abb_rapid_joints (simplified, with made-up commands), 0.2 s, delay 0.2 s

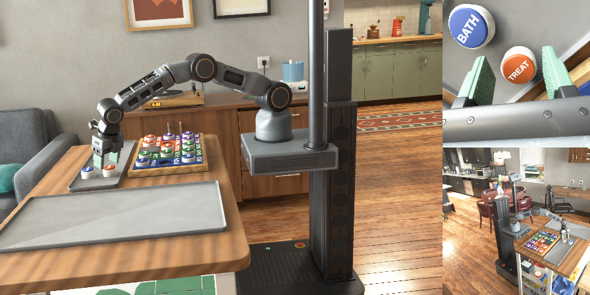R joints -20 58 57 -18 57 -114, 674 174 854, 24 -19 -95, -61 -79 0, 58. Torso joints 440. Base. Camera 337 1562 1291, -4 -96 -29, -100 6 -7
MoveAbsJ [-20.3,57.9,56.7,-18.2,57.0,-113.6], v10, fine, tool0;
g_MoveTo 57.8;
Set_torso [439.9];
Set_base [0.0,0.0,0.0];

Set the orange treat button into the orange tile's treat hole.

MoveAbsJ [-20.2,59.0,57.1,-18.5,55.7,-113.1], v30, fine, tool0;
g_MoveTo 37.8;
